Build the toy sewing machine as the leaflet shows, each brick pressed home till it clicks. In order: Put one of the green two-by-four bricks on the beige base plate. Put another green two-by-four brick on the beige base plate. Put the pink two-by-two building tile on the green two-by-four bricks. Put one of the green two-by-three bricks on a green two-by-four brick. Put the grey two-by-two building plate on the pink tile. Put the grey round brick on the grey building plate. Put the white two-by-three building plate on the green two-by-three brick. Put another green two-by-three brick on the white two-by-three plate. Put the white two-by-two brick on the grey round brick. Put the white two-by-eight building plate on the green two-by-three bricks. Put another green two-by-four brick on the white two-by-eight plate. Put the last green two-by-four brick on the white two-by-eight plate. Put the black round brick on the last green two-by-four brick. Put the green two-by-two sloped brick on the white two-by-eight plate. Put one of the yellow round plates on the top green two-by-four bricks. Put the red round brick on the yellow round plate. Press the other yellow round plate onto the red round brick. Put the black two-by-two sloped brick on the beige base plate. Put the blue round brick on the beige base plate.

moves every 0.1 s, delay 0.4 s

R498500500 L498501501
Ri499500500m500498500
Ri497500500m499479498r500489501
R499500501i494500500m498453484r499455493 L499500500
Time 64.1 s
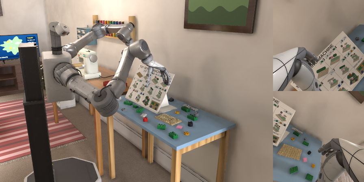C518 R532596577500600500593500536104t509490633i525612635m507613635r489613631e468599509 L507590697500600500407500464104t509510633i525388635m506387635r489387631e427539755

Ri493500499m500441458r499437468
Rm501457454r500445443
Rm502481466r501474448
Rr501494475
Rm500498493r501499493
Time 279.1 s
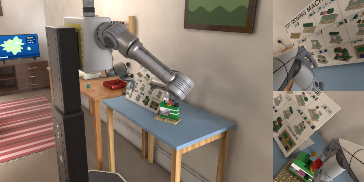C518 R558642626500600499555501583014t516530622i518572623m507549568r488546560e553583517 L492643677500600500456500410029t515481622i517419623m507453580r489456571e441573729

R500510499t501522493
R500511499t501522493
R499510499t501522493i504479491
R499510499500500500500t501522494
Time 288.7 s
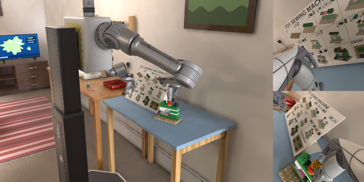C518 R558638626490600502523500597012t516530622i518570623m507547572r489545564e560569515 L492643677500600500456500410029t515481622i517419623m507453580r489456571e441573729

Rt499506498i501495498m500501499r500501499
Rt499509497i501492497m500501498
Rt500515496i502486494
Rt501523492i504479489r500500499
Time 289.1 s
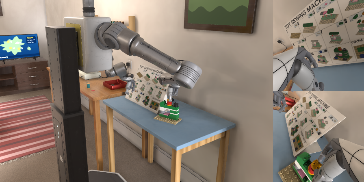C518 R558639626490600502523500597013t516530623i518570623m507547572r489545564e560569515 L492643677500600500456500410029t515481622i517419623m507453580r489456571e441573729

R498504499t501524492i504478488m500500498r500500498
R498506499t501523492r500501498
R499507500t501523492i505477488m500500498
R499509500t501523492r500501499
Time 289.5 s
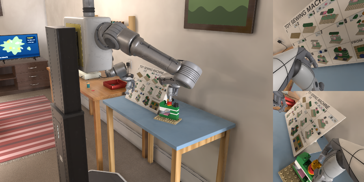C518 R558639626490600502523500597012t516530622i518570623m507548571r489546563e560569515 L492643677500600500456500410029t515481622i517419623m507453580r489456571e441573729

R499511499t501524492
R498513499t501524492i504478490
Rt502525491i504479490
Rt502525492
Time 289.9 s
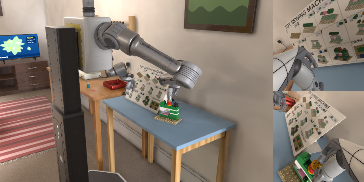C518 R558639626490600503523500597012t516530622i518570623m507548569r489546561e560569515 L492643677500600500456500410029t515481622i517419623m507453580r489456571e441573729

Rt502525492
Rt502525492i504479491
R498511499t502525492
R498507499t502525492
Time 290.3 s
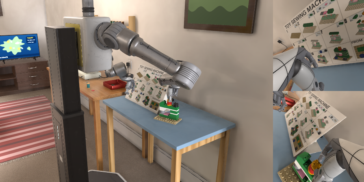C518 R559640627491600503523499597013t516529622i518569622m507548568r489547561e560570515 L492643677500600500456500410029t515481622i517419623m507453580r489456571e441573729

R498502499t503525492
R498501499t503525492
Rt502524492
Rt502524491i503478489
Rt502524491
Rt502524491
Rt502524491
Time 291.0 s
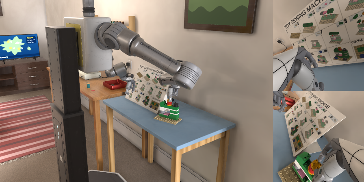C518 R559639627490599503523500597012t516530622i519569623m507548568r489547561e560570515 L492643677500600500456500410029t515481622i517419623m507453580r489456571e441573729

R499503499t502524491
R499505499t502523491
R499507499t502523491
R499509499t502523492
R499511499t502524492
R499513499499500500500t502524492
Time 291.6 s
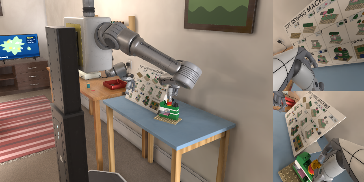C518 R558639626490599503523499597012t516531622i518570623m507548568r489547561e560570514 L492643677500600500456500410029t515481622i517419623m507453580r489456571e441573729

R499513499t502524492
Rt502524492i504479490
Rt502525492
Rt502525492
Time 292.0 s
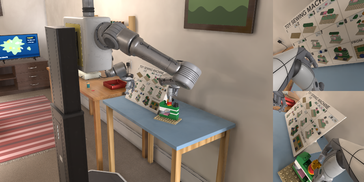C518 R558639626491600503523499597012t516530622i518569623m507548568r489547561e560570515 L492643677500600500456500410029t515481622i517419623m507453580r489456571e441573729

R498512498t503525492
R498507498t503525492
R498502498t503525492
R498501498t503525492
Rt503524492
R498502499t502524491
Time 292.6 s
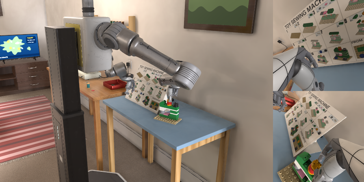C518 R559640627491600504523499597013t516530621i518569622m507548568r489547561e560570515 L492643677500600500456500410029t515481622i517419623m507453580r489456571e441573729

Rt502523491
Rt502522492i503479490
R498501500t502519493i503482491
R499500499t501517495i503484493
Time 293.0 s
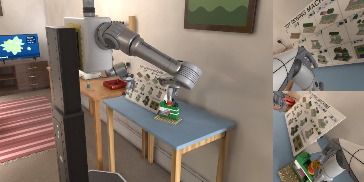C518 R559639626491600503523499597012t516531622i519570623m507548568r489547561e560570514 L492643677500600500456500410029t515481622i517419623m507453580r489456571e441573729

R499499500t501515495i503485493
R499497500t501514496i503485494
R499497500t501513496i503486494
Rt501512496
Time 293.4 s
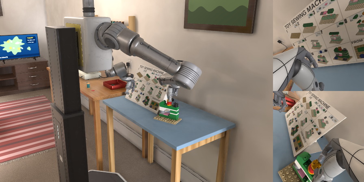C518 R558639626491600503523500597012t517531622i518570623m507548568r489547561e560570514 L492643677500600500456500410029t515481622i517419623m507453580r489456571e441573729

Rt500511497
Rt500511497i501486494
Rt501511497
R500500498500499500500t500511497
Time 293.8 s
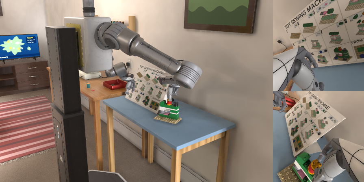C518 R558638626490600502523500597011t517532622i519571624m507548568r489547561e560569514 L492643677500600500456500410029t515481622i517419623m507453580r489456571e441573729

R502501497500498500500t500510497i502486493
Rt500508497i502488494
Rt500505499i502492496m500501499r500500499
R499501500t500504499i501493496
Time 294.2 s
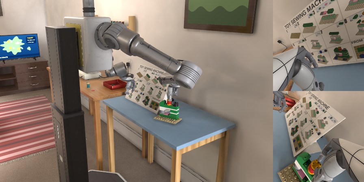C518 R558638626490600502523500597011t517532622i518570624m507548568r489547561e560569514 L492643677500600500456500410029t515481622i517419623m507453580r489456571e441573729

R499503500t500504499i501493497m499500500
R499504500t500505499m500499501r500500501
R499503500t500505499i501494497
R499503499
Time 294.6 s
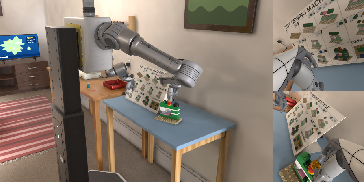C518 R559638626490599502521500598012t516531622i518570624m507549568r489547560e560568514 L492643677500600500456500410029t515481622i517419623m507453580r489456571e441573729

Rt500507498i501493497
Rt500508498i501492497
Rt500509498i501490497
Rt500512497i502487495
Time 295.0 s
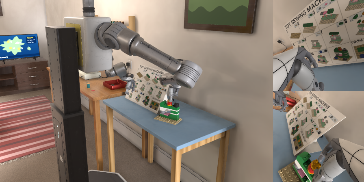C518 R559639626490600502521500598013t516530622i518570623m507548568r489547561e560568514 L492643677500600500456500410029t515481622i517419623m507453580r489456571e441573729

Rt501520494i504481491r500499500
Rt502523492i505478488
R499504500t502523492
R498506500t501522493i504477488r500500499
R498509499t502522493m500501499e501499503
R498511499t501523492
R498513499t502523492i502479490
R497514499t502523493
R497513499t502520494i501485494
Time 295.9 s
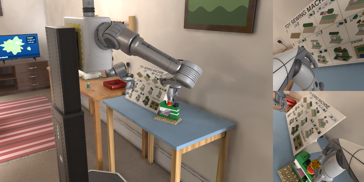C518 R559639626491600503521499598011t517531622i519569623m507548568r489546560e560569514 L492643677500600500456500410029t515481622i517419623m507453580r489456571e441573729

Rt502520494
Rt501520494
Rt501520495i502486495
R497512498t501521495
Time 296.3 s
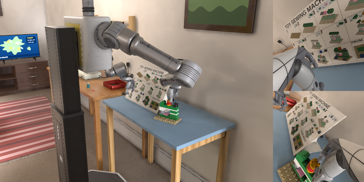C518 R560640626491600503521499598007t517533620i520564619m507549567r489546560e560568515 L492643677500600500456500410029t515481622i517419623m507453580r489456571e441573729

R497507498t501521494
R497502498t502521494
R497501498t502520494
R498502499t501518494i502488495m500500501
Rt501515495i502490496m500499501r500500501
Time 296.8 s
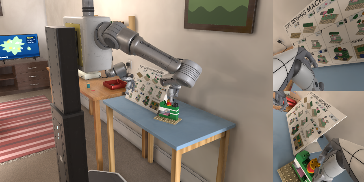C518 R560640626490599503520499598007t517533620i519563619m507549567r489546560e561568515 L492643677500600500456500410029t515481622i517419623m507453580r489456571e441573729

Rt500511496i501493497m500499502r500500502
Rt500507498i500497499m500499503r500499503
R499501500500500500500t500503499i500501501m500499503r500499503
Rt500502499i500502501m500499504r500499503
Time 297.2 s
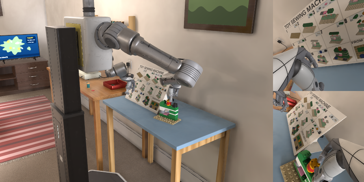C518 R559639626490599502521500598006t517534622i519563621m507549568r489546560e561567514 L492643677500600500456500410029t515481622i517419623m507453580r489456571e441573729

Rt500502499m500500504r500499503
Rt500504499i500498501r500499503
Ri500498501m500500502
Rt500501500i500499500m500500499r500500499
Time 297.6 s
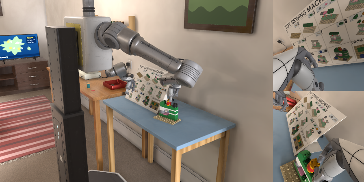C518 R559639626490599502521500598005t517534622i519564621m507548571r489545563e561567514 L492643677500600500456500410029t515481622i517419623m507453580r489456571e441573729

R499502499t500500499i500501500r500501498
Rt500499500
Rt500499500i500502500
R499501500t500499500
Rt499497500i499504500
Rt499493500i499508501m500499501r500499501
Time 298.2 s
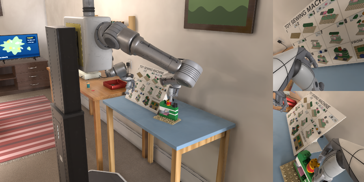C518 R559639626490599503521500598007t517533622i519565621m507547573r489545565e561567514 L492643677500600500456500410029t515481622i517419623m507453580r489456571e441573729

R499500500t498490500i497515502m500499504r500499504
Rt498490500i497518502m500500505r500499505
Ri497515502m500500505r500499505
Ri499504501
Ri500498500
Rt500502500m500500501r500500501
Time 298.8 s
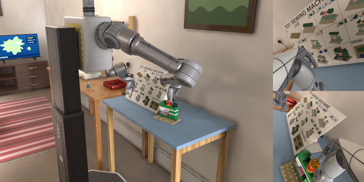C518 R559639626490599502521500598014t516528622i519570621m507547574r489545565e561567514 L492643677500600500456500410029t515481622i517419623m507453580r489456571e441573729

R497498501t501505500i501494500
R495494502t501504500
R495493502i500496500
R495494501t500503500i500495500
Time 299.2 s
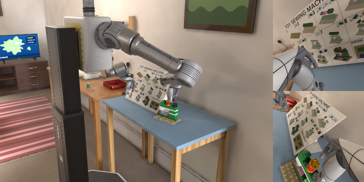C518 R559639626490599502521500598029t515520622i516584623m507547579r489543571e561567514 L492643677500600500456500410029t515481622i517419623m507453580r489456571e441573729

R497497500t500503500
R498499500t501504500i501496500
Rt501504500i501495500
Rt501504500
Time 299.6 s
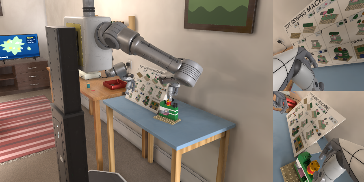C518 R558637626490599502521500598022t515524622i517578623m507547580r489543571e561567515 L492643677500600500456500410029t515481622i517419623m507453580r489456571e441573729

Rt500504500i500496500
Rt501504500i500496500
Rt500504500i500496500
Rt501504500i501496500
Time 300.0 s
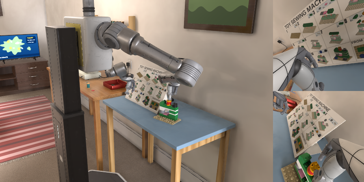C518 R557636626490599502521500598015t516528622i518573623m507547580r489543571e561567515 L492643677500600500456500410029t515481622i517419623m507453580r489456571e441573729

Rt501504500i501496500
Rt501504500i501496500
R499502500t501504500i500496500
R499505500t501504500i500496500
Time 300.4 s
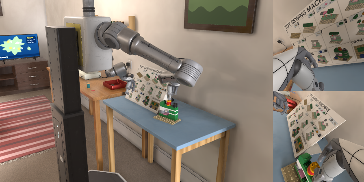C518 R557636627490599502521500598008t517533622i518568623m507547580r489543571e561567515 L492643677500600500456500410029t515481622i517419623m507453580r489456571e441573729

R499507500t501504500i500496500
R499509500t500504500i500495500
R499510499t500504501
R498512498t500504501i500497501
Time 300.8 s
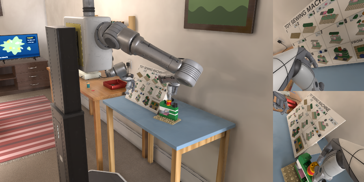C518 R557636627490599502521500598001t518538622i519564623m507547580r489543571e561567515 L492643677500600500456500410029t515481622i517419623m507453580r489456571e441573729

R498512498i500498501
Rt500500501i500500501
Rt501508497i502492497m500500498r500500498
Rt501517492i503485491m500500496r500500497
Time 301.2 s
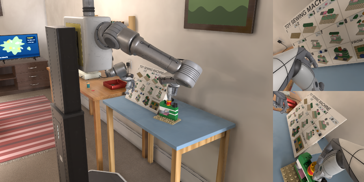C518 R558638627490599503521499598000t519543621i520557622m507547580r489543571e561568515 L492643677500600500456500410029t515481622i517419623m507453580r489456571e441573729

Rt502520491i504481489r500500497
R498512498t502519491m500500496r500500497
R498513498t502519492i503483490m500500497r500500497
R499514497t499495503i499504503m499500503r500500502
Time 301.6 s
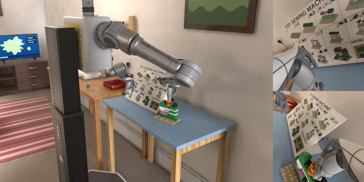C518 R558638627490599503521499598000t519545621i520556622m507547580r489543571e561568515 L492643677500600500456500410029t515481622i517419623m507453580r489456571e441573729

Rt499498503i499501503m499500506r500500505
hold
Ri499501504r500500502
R499513497
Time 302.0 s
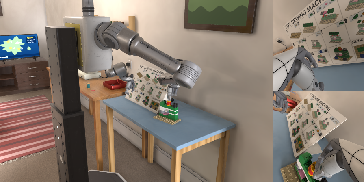C518 R557639627490599503521499598000t519545619i520555620m507547575r489543567e560569515 L492643677500600500456500410029t515481622i517419623m507453580r489456571e441573729

R499508497i499500503
R499502497t499495503i499502503
R499498497t500505499i501495498m500501498r500500498
R499496498t501515494i503486492m500500496r500500497
